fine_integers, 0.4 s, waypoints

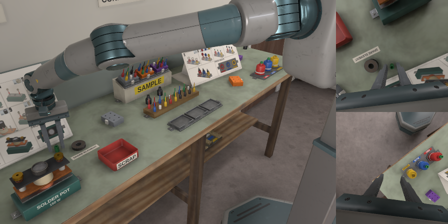R 591 -599 199, 0 0 -100, 48 88 0, 62. L 443 826 25, 0 0 -100, -1 100 0, 32. Base. Camera -453 846 651, 75 -41 -52, -47 -88 0
59088,-59927,19912,7819,30418,-44,6155,44276,82600,2472,99,-31395,-25,3208,0,0,0

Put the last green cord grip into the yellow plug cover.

59096,-59938,19903,7820,30421,-23,6155,44294,82579,2794,95,-31389,-25,908,-8,-2,2
